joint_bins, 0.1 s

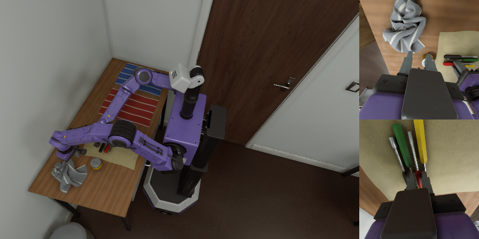R joints 116 -12 49 77 114 66 -40, 464 95 147, 0 0 -100, -100 2 0, 16. L joints 139 2 -2 83 18 -66 4, 574 276 251, 0 0 -100, -19 -98 0, 35. Torso joints 728. Base. Camera 81 652 1365, 0 -58 -82, -97 -19 14

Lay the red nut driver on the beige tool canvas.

128 128 128 128 128 128 128 30 128 128 128 128 128 128 128 94 128 128 128 128
